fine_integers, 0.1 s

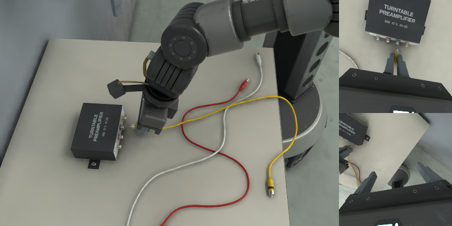R 589 -116 198, 0 0 -100, 0 -100 0, 110. L 670 107 26, 25 -24 -94, -71 -71 0, 10. Camera 880 482 695, -34 -45 -83, -77 64 -3
58890,-11563,19790,31406,13,16,11000,66971,10687,2569,27405,-11389,4915,958

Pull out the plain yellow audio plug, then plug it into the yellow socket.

59055,-11719,19668,31414,-24,-4,11000,66111,9726,2447,27396,-11427,4852,26
